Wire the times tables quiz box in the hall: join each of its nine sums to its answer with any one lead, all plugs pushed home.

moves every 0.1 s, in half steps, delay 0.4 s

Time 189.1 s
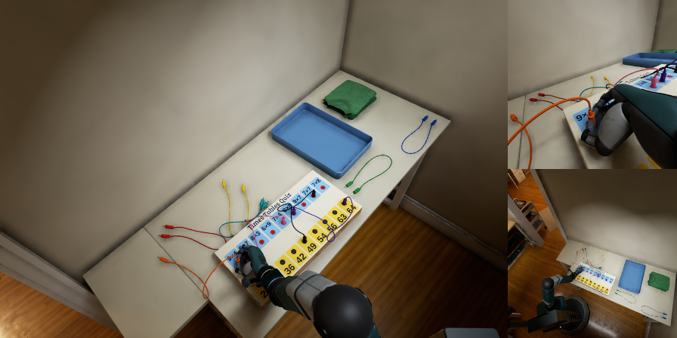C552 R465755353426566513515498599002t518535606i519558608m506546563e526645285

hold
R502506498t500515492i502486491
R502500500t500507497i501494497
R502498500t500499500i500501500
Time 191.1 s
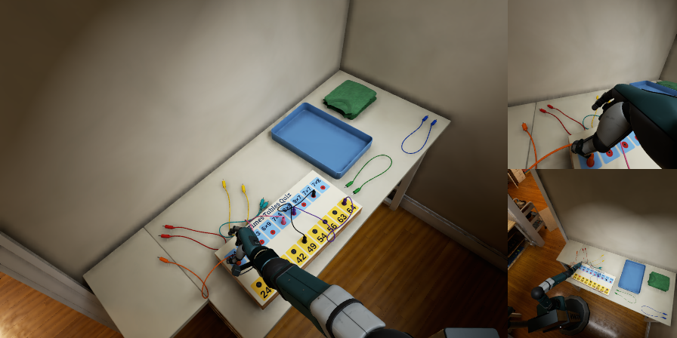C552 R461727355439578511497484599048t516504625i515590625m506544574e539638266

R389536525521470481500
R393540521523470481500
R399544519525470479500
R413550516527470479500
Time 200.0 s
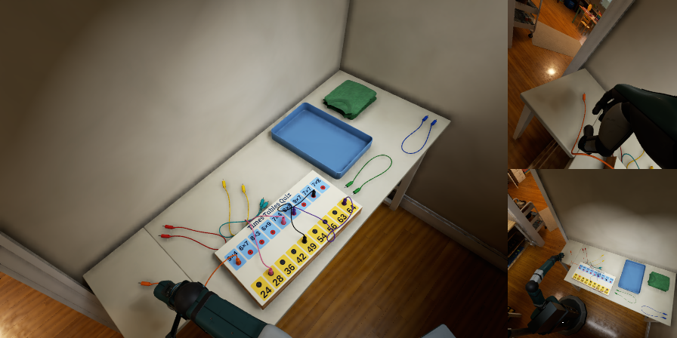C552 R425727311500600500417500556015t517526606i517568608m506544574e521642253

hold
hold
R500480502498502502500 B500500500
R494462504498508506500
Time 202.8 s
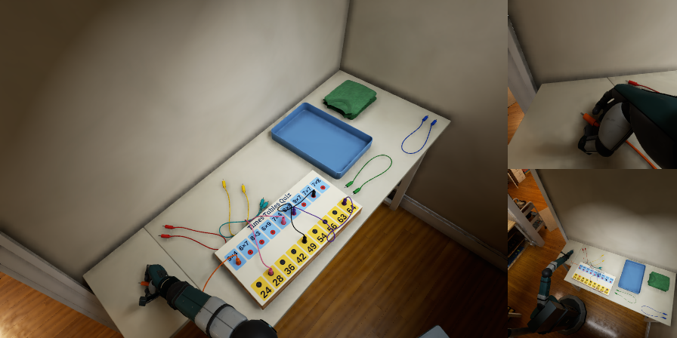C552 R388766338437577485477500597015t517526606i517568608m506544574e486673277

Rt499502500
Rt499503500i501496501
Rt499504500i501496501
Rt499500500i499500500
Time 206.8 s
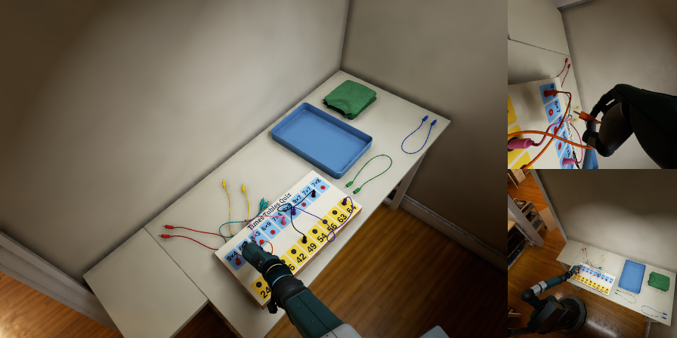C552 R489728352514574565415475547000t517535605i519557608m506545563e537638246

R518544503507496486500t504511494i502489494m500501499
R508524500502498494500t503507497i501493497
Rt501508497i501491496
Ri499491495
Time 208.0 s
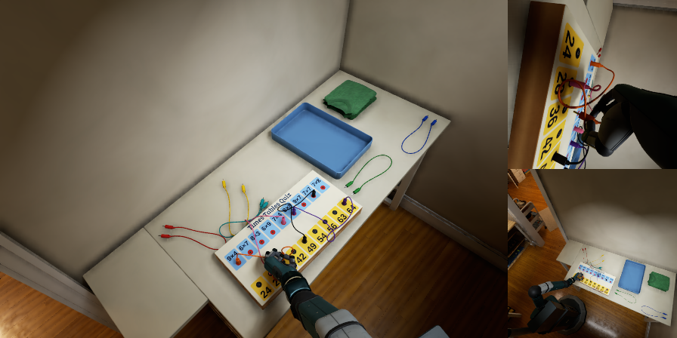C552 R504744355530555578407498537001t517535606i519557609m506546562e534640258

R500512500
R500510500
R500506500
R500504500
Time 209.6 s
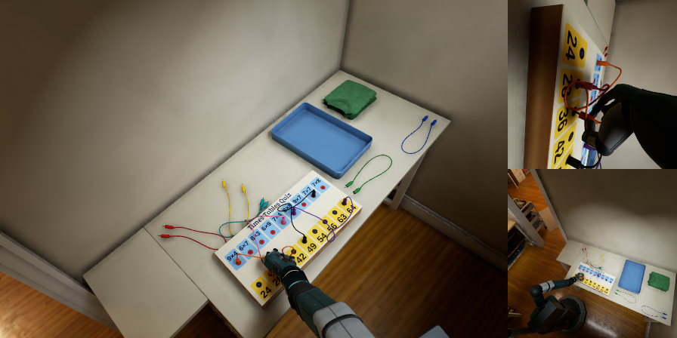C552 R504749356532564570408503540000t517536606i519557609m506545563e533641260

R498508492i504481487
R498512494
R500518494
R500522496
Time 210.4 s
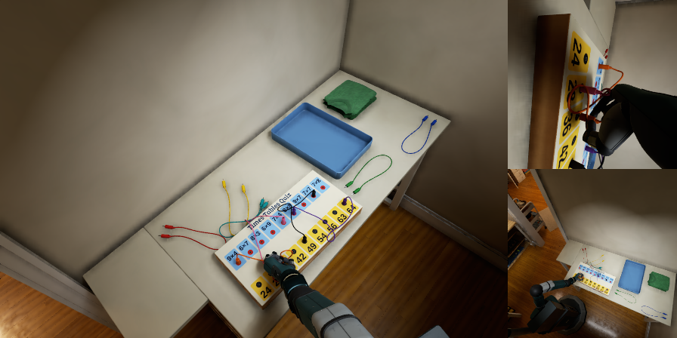C552 R503751354531564570408502539000t516536606i518558609m506545563e533641261

hold
hold
R502508500t505515494i503484491
R502498500t504500509i500499507m500499505
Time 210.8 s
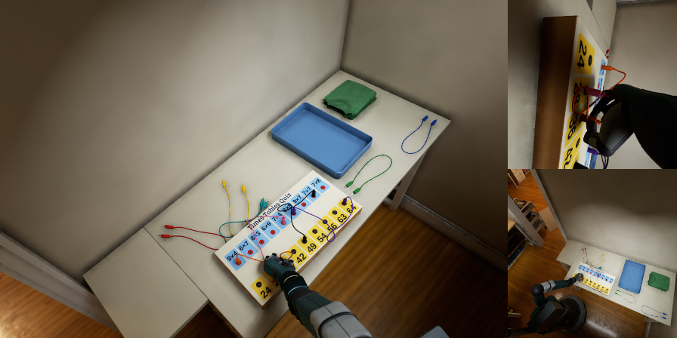C552 R503753354531564570408502539000t514536606i518557609m506545563e532642263

R502496502t501479518i497524516m500501507
R502498502t500471517i496533515m500499510
R502498504t499469509i497534507
R500496498i499524499
R498494496t500489500i500515498
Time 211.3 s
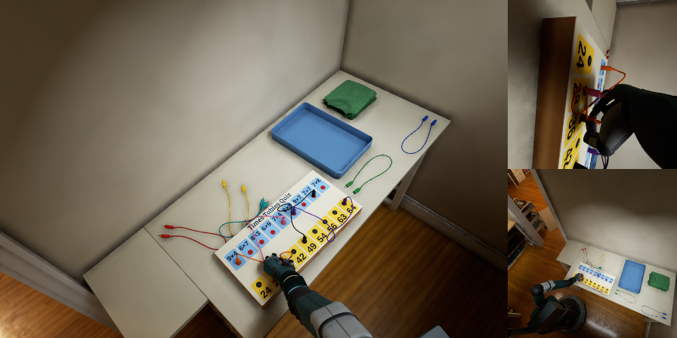C552 R503752353531564570408502539000t515536608i519557611m506544564e532642262

R498494496500498500500t500494500i501507499m500500501
R498494494i501495501
R496492492t500505500i500491502
R496492492500498500500t500514500i500485502m500500498
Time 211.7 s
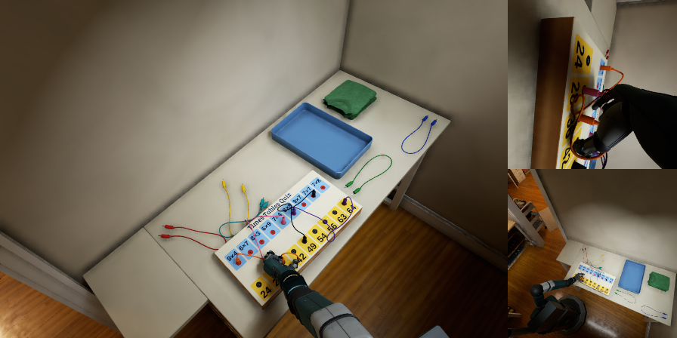C552 R503752353531564570408503539049t515505624i515594625m506543574e532642261

R496494494t501521500i501481502m500500497
R496492494t501518499i501483501m500500497
R496492494500498500500t500507497i500493500m500500497
R496492492t500498496i500503499m500500497
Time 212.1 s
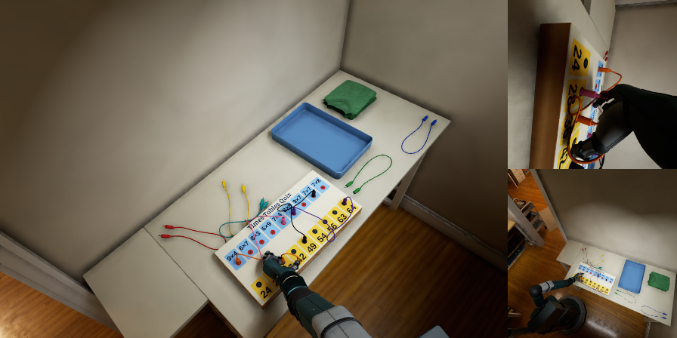C552 R503750352530564570407503538054t515500624i515596625m506543574e533641259

R496492492t499482500i499514498m500500503
R495488488500498500500t499483502i499513499
R495484484500496500500
R493480482t500495501i500503500
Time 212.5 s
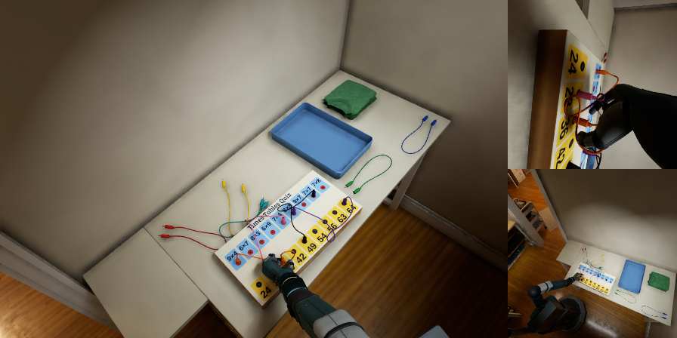C552 R502749351530564571407503537025t516521623i516577627m506543571e534640257

R491474480500496500500
R489468477500496500500
R489462475500496500500
R491456478500496500500
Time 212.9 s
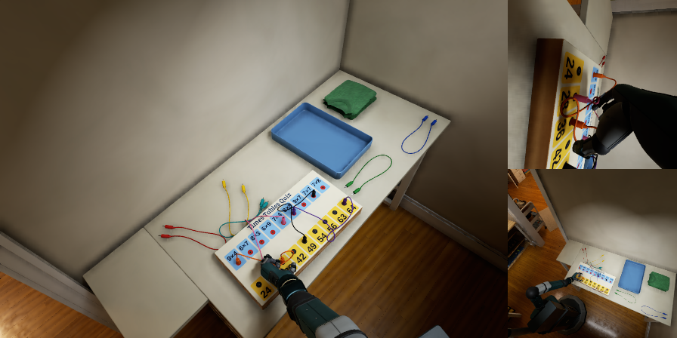C552 R501746348529564571406503535048t515504624i515591625m506543574e535639253

R493454482500496500500
R493464486
R494478492498498500500
R498490498
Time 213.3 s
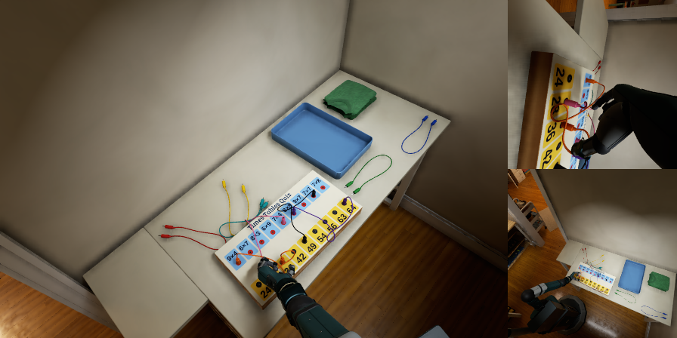C552 R499739343526564572405503532050t515502624i515591625m506543574e539637244

R500496500
hold
hold
R498484502498502504500t500502499i500497497
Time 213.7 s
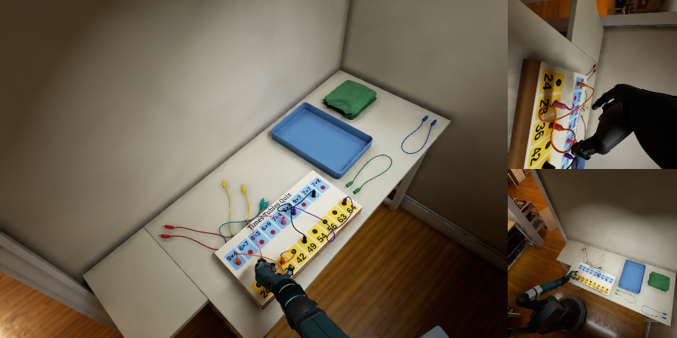C552 R497731340525564573405503530050t515502624i515591625m506543574e542637236

R492468506496506508500t501509493i500488483
R477458513487512519500t501513484i501488482
R459458522478520533500t500510484i501491486
R438474535474524539500t500509489i501491496
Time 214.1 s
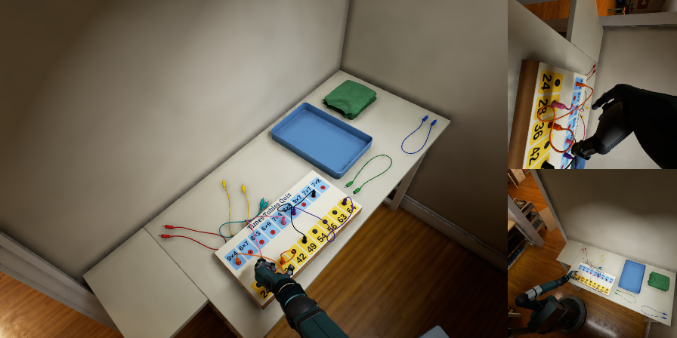C552 R497731340525565572405503530050t515502624i515591625m506543574e543637235

R420490542474522539500t501510495i501489499
R406506547474520537500t501510498i500495500
R399516549476520535500t501503499i501496500
R397522549476518533500i500498500
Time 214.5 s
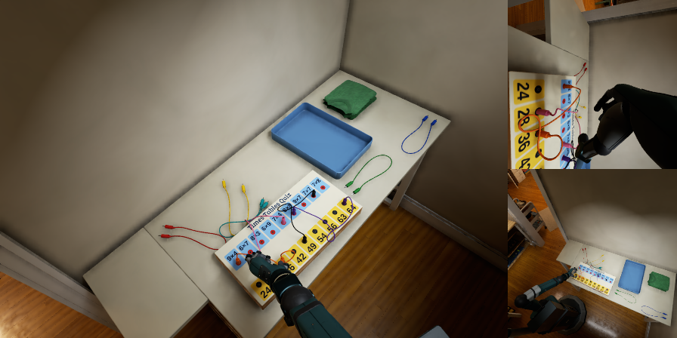C552 R492723343521574564408492539030t516515611i516577608m506543574e543637234

R395526549478516531500t500499500
R393530551479516529500t500502500
R393534551479518529500t500504500
R393536551479518527500t500502499i500497499
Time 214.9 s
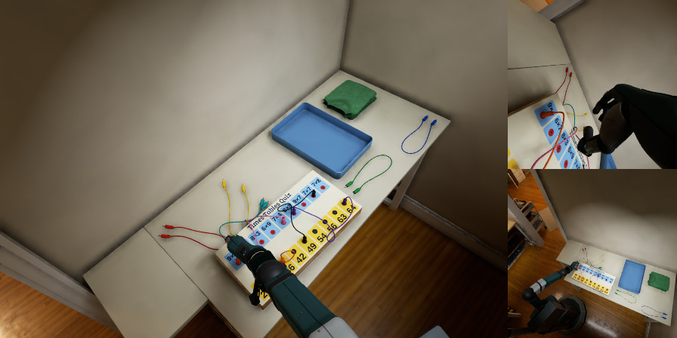C552 R473724353507589545421478557017t517525606i517569608m506543574e534639250

R395536549479518527500t500502500i500499500
R397540549479520527500t500502499i500497499
R399542549479520527500t501501501i500501501
R402544547477522527500
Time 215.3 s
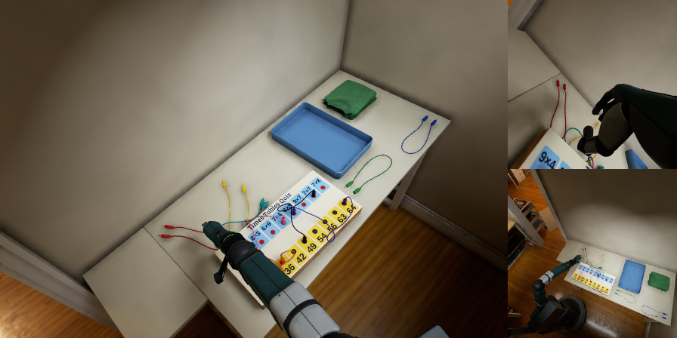C552 R450731364492596528435473571015t517525606i517567608m506543574e521646267

R406546545475524527500t500499501
R412550544475526529500i500501500
R420554542474530531500
R434556535472532531500
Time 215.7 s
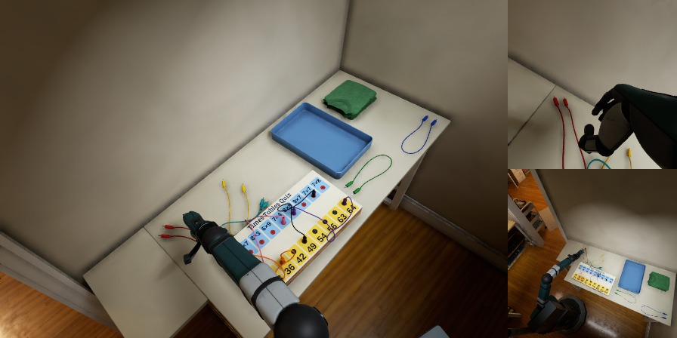C552 R428739375476596514452476584012t517528606i518565607m506543574e507660281

R451554526475530527500
R471546517481522521500
R486534509489514513500
R496518504
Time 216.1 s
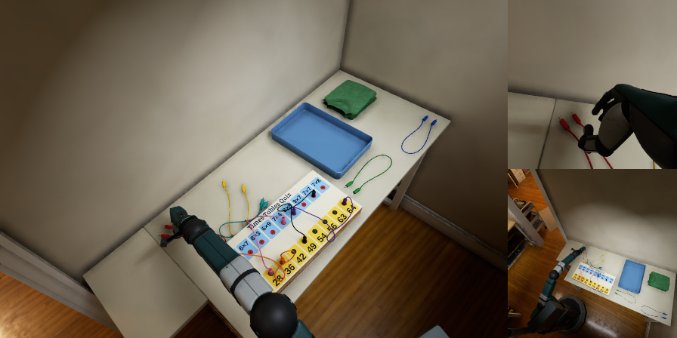C552 R408749384458591501474487596013t517527607i518567608m506543574e495681292

R500506502500502502500
hold
R500500500
R500502500
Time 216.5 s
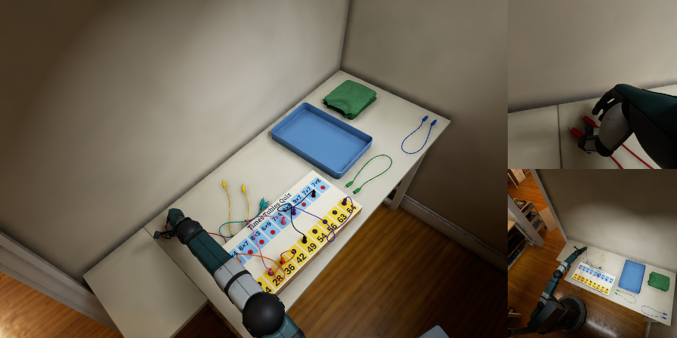C552 R400759388445583496492500600013t517527607i517567608m506543574e490695296

R500508506
R499516512
R499530518500502500500
R499538522
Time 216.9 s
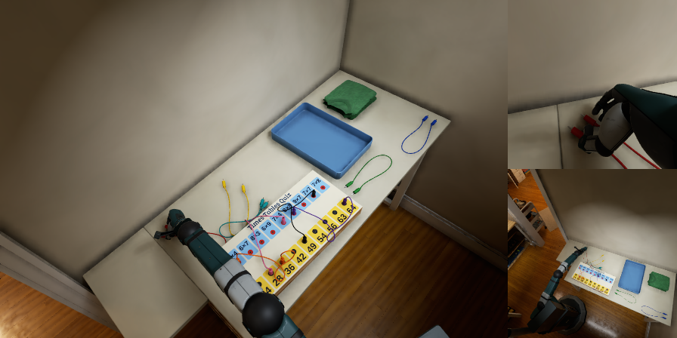C552 R400760388444583496493500600013t517527607i517567608m506543574e490695297

R499536516
R500528508
R500518506
R500514508t500505500i500495500
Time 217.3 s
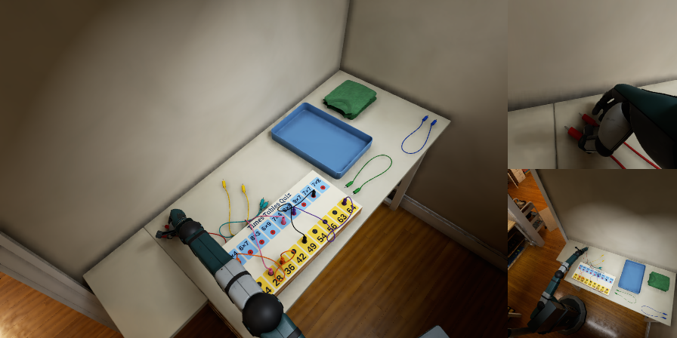C552 R400765391444583496494500600013t517527607i517567608m506543574e489701298

R500510508
R500510504i500495500
R500510502i501495500
Ri500495500
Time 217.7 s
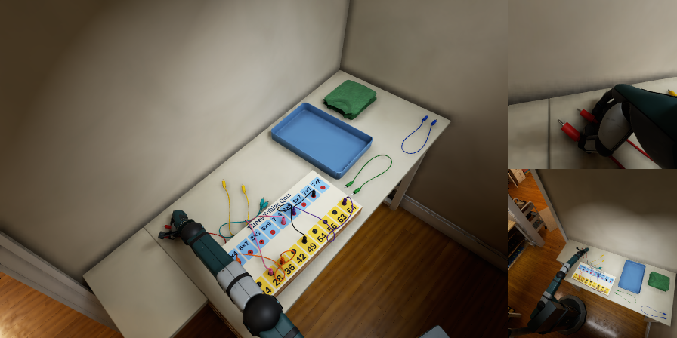C552 R399770393444583497494500600013t517527607i517567608m506543574e489708300

Rt499502500i500495500
Rt499503500i500495500
Rt499504500i501495500
Rt500504498i501496498
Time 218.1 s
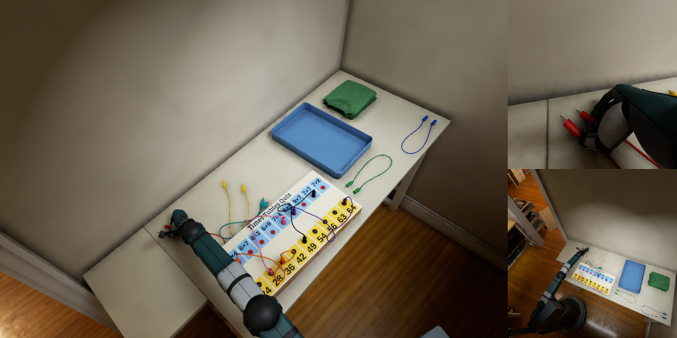C552 R399770394444583497494499600006t518531607i518561608m506543574e488711300

R502502500t500511494i502490494m500500497
R500490500t501518490i503484489
R500472500500500500500t501519490i503483489m500500497
R500460500t502514493i503486492m500500497
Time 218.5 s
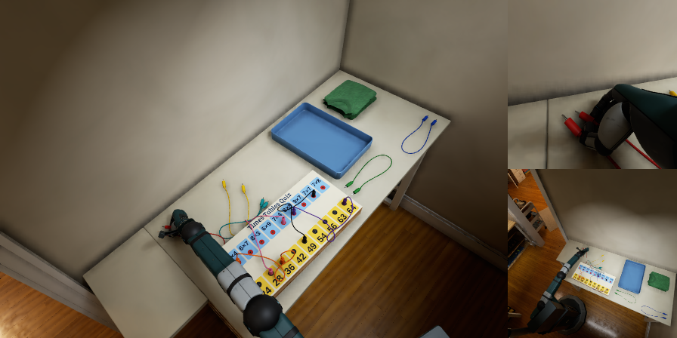C552 R399770394444583497494499600003t519532607i519557608m506543574e488711300

R500464500t501510496i501490495m500500497
R500474500t501508496i501492495m500500497
R500486500m500500497
R500496498m500500497
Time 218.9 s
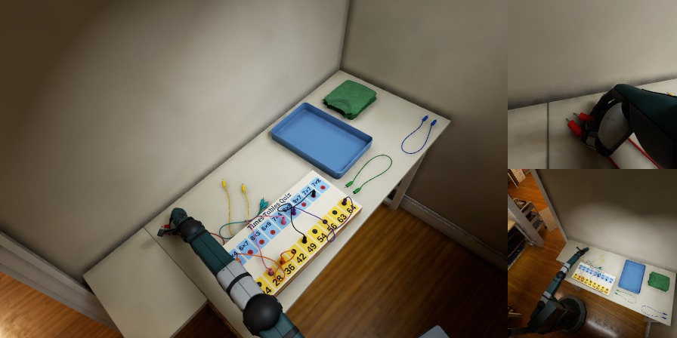C552 R399766394444583497494500600000t517534606i519556608m506544571e489709300

hold
Rm500500497
hold
R500496500
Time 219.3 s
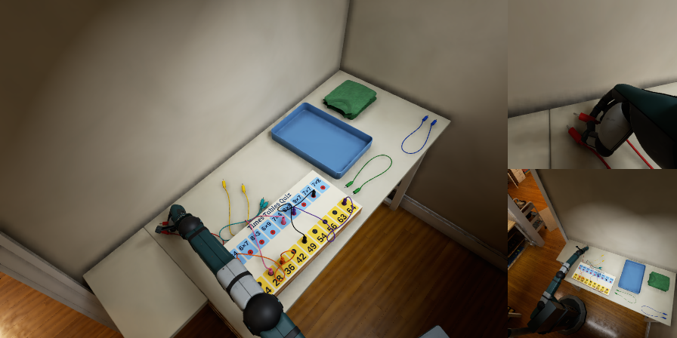C552 R399762394444583497494500600001t517534606i518556608m506544567e489706300

R504484500504496498500m500501499
R510468498508490492500
R522452493519480483500
R537444488529472475500
R557442483533468472500
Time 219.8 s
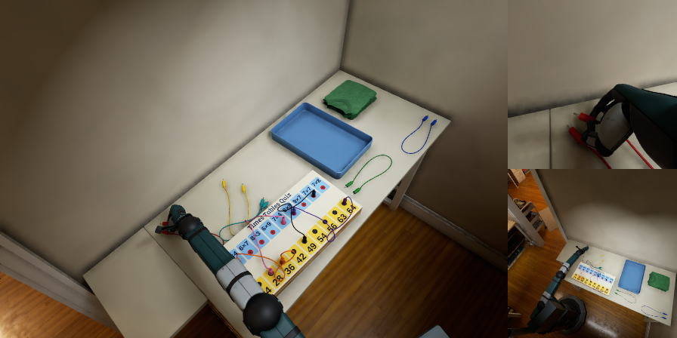C552 R399762394444583497494500600001t517534606i518556608m507544564e489706300

R573446480536468470500
R585450476536470468500i502491495
R593456475534474468500t501510495i502489494
R599460473532476468500t502512494i503488493
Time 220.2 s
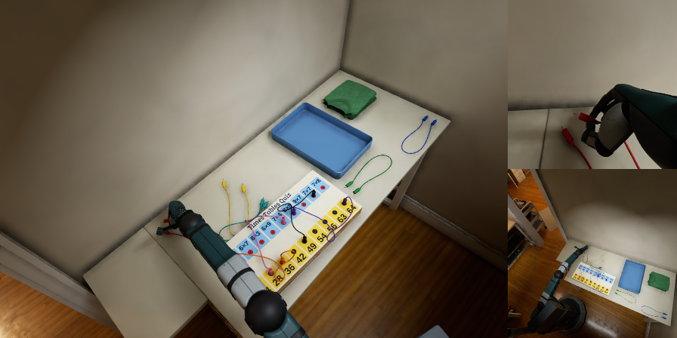C552 R404752393454589502480487597001t517534606i519556608m506545563e492693297

R601464473530478467500t502514492i503486491
R605466473530480467500t503516491i504485490
R609470473530480465500t503517490i504483489
R609474473530482463500
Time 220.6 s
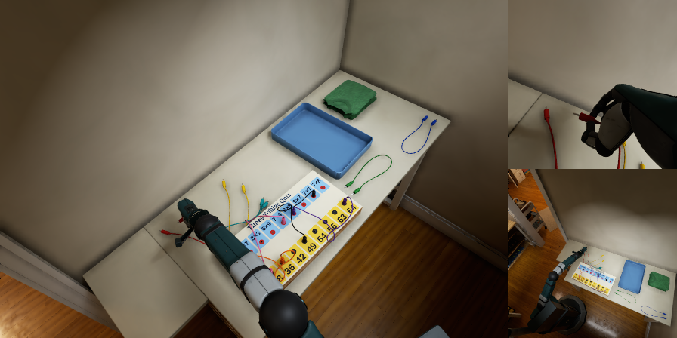C552 R423742388474595519454470584001t517534606i518556608m506545563e502670289

R607480473530482463500
R605486473530484461500
R603494475530482459500
R595508479530482457500
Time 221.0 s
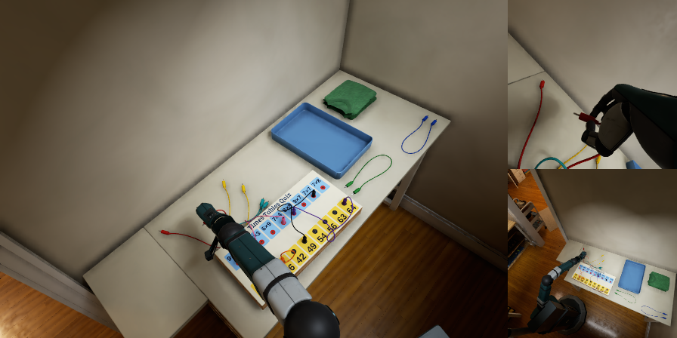C552 R447734382492592539434466567001t517535606i519556608m506545563e515655279

R585522482530482455500
R567542485530480455500
R549558490528482459500
R530558495517488471500t502516491i503485489
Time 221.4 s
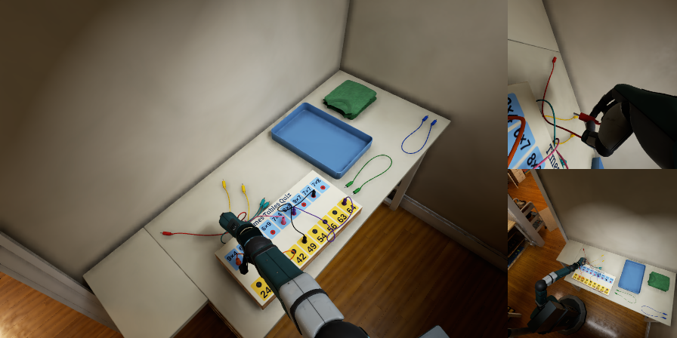C552 R470730376510580560417473550001t517535606i519556608m506545563e525646268

R516546499509494484500t502512494i503488493m500501499
R508524498504498492500t501507496i501492495
R504508500i502492495
hold
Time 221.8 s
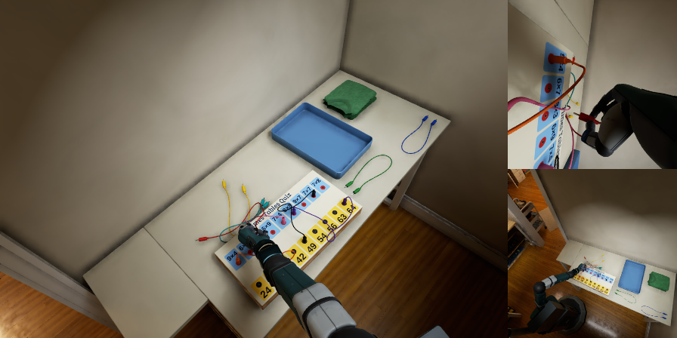C552 R484738373523558578406493533001t517535606i519556608m506545563e527645268

hold
hold
hold
hold
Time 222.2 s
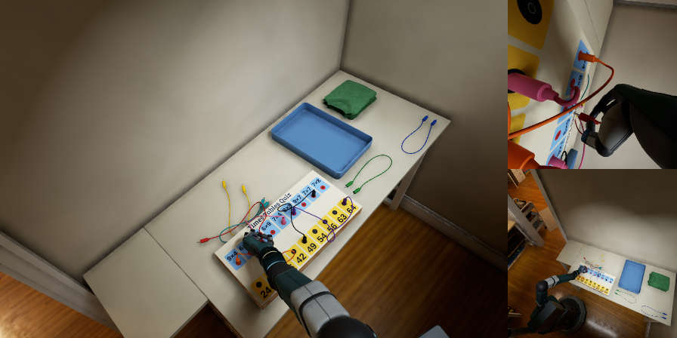C552 R487744373524553581404499529001t517535606i518556608m506546562e526647271

hold
R500484500496500498500
R500468500490498492500
R502456502479496481500
